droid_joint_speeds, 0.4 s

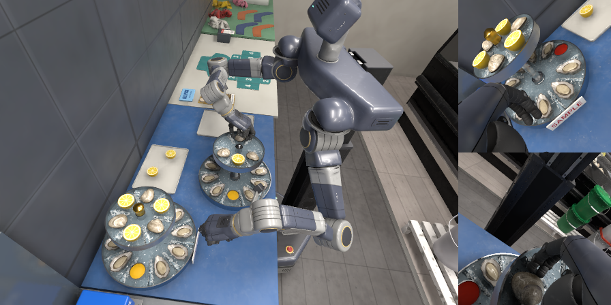R joints 20 76 -80 100 116 -99 -82, 274 -24 214, -2 0 -100, -97 23 2, 44, tips 15 17 124, 24 76 125, 6 76 125, -10 41 64, -22 40 58. L joints 94 47 -62 109 67 -90 -23, 394 390 187, 0 0 -100, -94 34 0, 43, tips 15 -18 124, 24 -76 125, 6 -76 126, -10 -40 66, -21 -39 59. Torso joints 609. Base. Camera 442 713 910, -12 -67 -73, -99 10 6

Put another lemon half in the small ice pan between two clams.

[-0.01, 0.04, 0.05, 0.00, 0.05, -0.03, 0.04, 0.54, 0.000, 0.000, 0.000, 0.000, 0.000, 0.000, 0.000, 0.000, 0.000, 0.000, -0.002, 0.001, 0.001, -0.001, 0.003, 0.00, 0.00, 0.00, 0.00, 0.00, 0.00, 0.00, 0.55, 0.000, 0.000, 0.000, 0.000, 0.000, 0.000, 0.000, 0.000, 0.000, 0.000, 0.000, 0.000, 0.000, 0.000, 0.000, 0.000, 0.000, 0.000, 0.000]
